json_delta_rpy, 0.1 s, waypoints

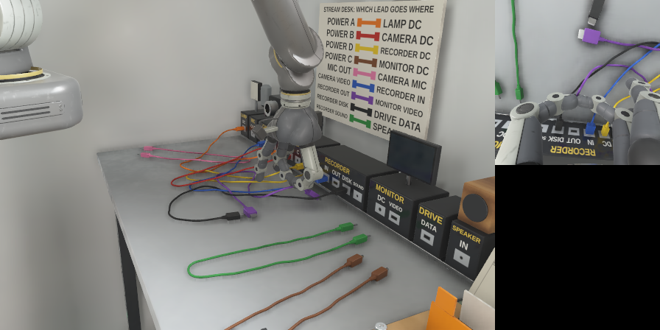R 528 -246 914, 5 1 -100, 17 98 2, 0, tips 0 -11 158, 30 94 176, 0 7 161, -30 109 170. Base. Camera -112 -824 1267, 62 71 -34, 75 -66 0

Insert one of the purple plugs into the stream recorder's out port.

{"arm": {"position": {"x": -7.0, "y": 0.8, "z": 3.9}, "rotation": {"roll": 0.0, "pitch": 0.0, "yaw": -1.9}, "thumb": {"thumb_x": 0.0, "thumb_y": 7.0, "thumb_z": -3.8}, "index": {"index_x": 0.0, "index_y": -0.1, "index_z": -0.1}, "middle": {"middle_x": 0.0, "middle_y": -13.6, "middle_z": -8.7}, "ring": {"ring_x": 0.0, "ring_y": 0.2, "ring_z": 0.0}}, "base": {"forward": -0.5, "left": 0.0, "turn_left": 0.0}}
